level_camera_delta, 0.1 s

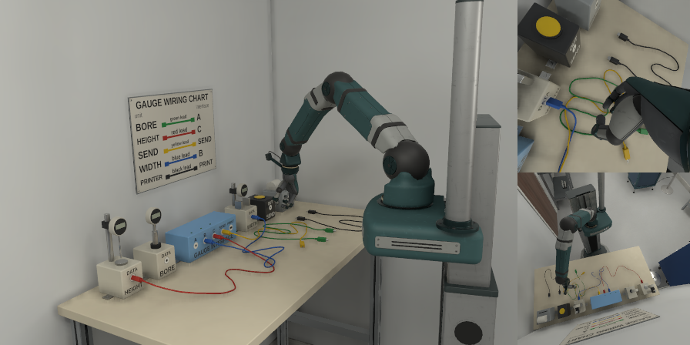R 59 528 1786, -50 81 -31, 59 58 56, 8, tips 18 31 106, 18 63 107, 6 43 74. Base. Camera 626, -1 22 98, 100 3 0

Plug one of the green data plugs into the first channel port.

R521499495509496503507t499495500i499505500m500500500 B500500500
